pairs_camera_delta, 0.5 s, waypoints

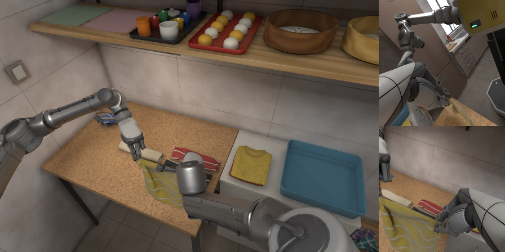R -23 168 836, -25 57 78, 35 -70 63, 0, tips 17 43 136, 26 54 136, 8 51 135, -11 46 60. L -206 118 902, 16 85 50, -55 -35 76, 0, tips 17 -43 136, 27 -52 135, 9 -53 136, -11 -47 60. Base. Camera 1806, -5 -72 -69

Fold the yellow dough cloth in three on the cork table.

R: position x=+0 y=+0 z=+0 rotation rx=+0.0 ry=+0.0 rz=+0.0 thumb thumb_x=+3 thumb_y=+22 thumb_z=-8 index index_x=-3 index_y=-11 index_z=-4 middle middle_x=-2 middle_y=-8 middle_z=-4 ring ring_x=+0 ring_y=-1 ring_z=+1 | L: position x=+0 y=+0 z=+0 rotation rx=-0.7 ry=+0.3 rz=+0.4 thumb thumb_x=+3 thumb_y=-22 thumb_z=-8 index index_x=-4 index_y=+9 index_z=-4 middle middle_x=-3 middle_y=+9 middle_z=-5 ring ring_x=+0 ring_y=+0 ring_z=+0 | base forward=+0 left=+0 turn_left=+0.0
